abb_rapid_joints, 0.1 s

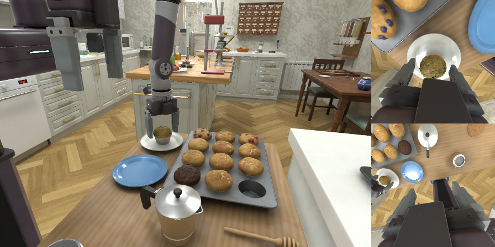R joints -48 14 22 113 0 31 48, 281 57 304, 0 0 -100, 0 -100 0, 94. L joints 45 51 39 99 2 -8 -89, 255 387 51, 0 0 -100, -67 -75 0, 88. Torso joints 909. Camera 526 -238 370, -26 88 -39, 96 29 1
T_ROB_R: MoveAbsJ [-47.9,14.2,22.3,112.9,-0.1,30.6,48.0], vmax, fine, tool0;
T_ROB_R: g_MoveTo 94.0;
T_ROB_L: MoveAbsJ [45.1,50.9,39.0,98.5,1.7,-8.4,-88.5], vmax, fine, tool0;
T_ROB_L: g_MoveTo 87.9;
Set_torso [908.8];

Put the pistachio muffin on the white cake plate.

T_ROB_L: MoveAbsJ [45.0,48.1,38.8,100.7,1.9,-7.6,-88.6], vmax, fine, tool0;
T_ROB_L: g_MoveTo 91.9;
